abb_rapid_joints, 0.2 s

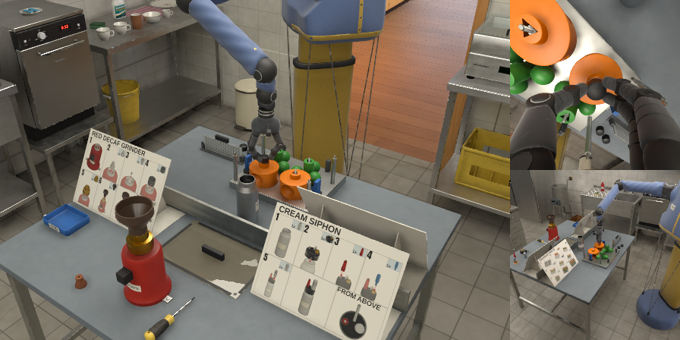R joints 87 62 -114 101 -64 -8 -135, 671 -496 153, 0 -2 -100, -12 -99 2, 24, tips 0 -24 176, 15 21 177, -15 24 178. Torso joints 933. Base. Camera 2363 -852 1192, -83 15 -54, 19 98 -1
MoveAbsJ [86.8,62.0,-114.1,101.0,-64.4,-7.6,-135.1], vmax, fine, tool0;
g_MoveTo 24.1;
Set_thumb [0.0,-23.7,176.0];
Set_index [15.2,21.3,177.4];
Set_middle [-15.2,24.3,178.0];
Set_torso [932.8];
Set_base [0.0,0.0,0.0];

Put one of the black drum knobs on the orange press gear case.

MoveAbsJ [85.4,62.3,-112.0,100.7,-65.2,-7.6,-120.6], vmax, fine, tool0;
g_MoveTo 9.1;
Set_thumb [0.0,-2.6,167.6];
Set_index [15.2,6.1,172.0];
Set_middle [-15.2,5.4,171.2];
